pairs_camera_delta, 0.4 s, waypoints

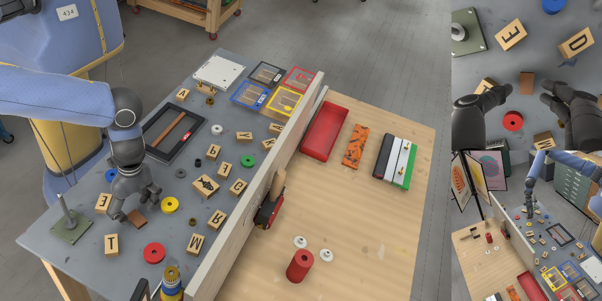R -251 163 1015, -11 67 73, 68 -49 55, 54, tips 0 -39 177, 15 38 178, -15 38 179. Base. Camera 938, 11 -67 -73

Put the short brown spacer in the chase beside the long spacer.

position x=-1 y=+10 z=+13 grip=-12 thumb thumb_x=+0 thumb_y=+6 thumb_z=+0 index index_x=+0 index_y=-6 index_z=+0 middle middle_x=+0 middle_y=-6 middle_z=+0 | base forward=+0 left=+0 turn_left=+0.0
